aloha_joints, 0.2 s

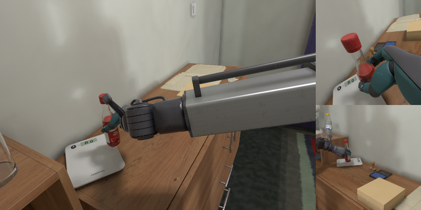R joints -68 80 218 -63 -53 150, 493 725 127, 45 69 -57, 84 -54 -1, 37, tips 15 17 122, 24 68 123, 7 71 123, -8 29 64, -17 31 56. Torso joints 646. Camera -62 679 457, 87 -18 -46, -25 -96 -9
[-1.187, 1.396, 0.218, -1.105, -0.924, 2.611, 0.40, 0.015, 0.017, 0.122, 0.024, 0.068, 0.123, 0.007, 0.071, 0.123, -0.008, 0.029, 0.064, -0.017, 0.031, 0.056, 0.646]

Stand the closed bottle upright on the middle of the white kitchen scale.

[-1.198, 1.406, 0.250, -1.077, -0.868, 2.559, 0.23, 0.019, 0.049, 0.112, 0.022, 0.054, 0.120, 0.005, 0.055, 0.118, -0.009, 0.029, 0.063, -0.016, 0.031, 0.057, 0.646]
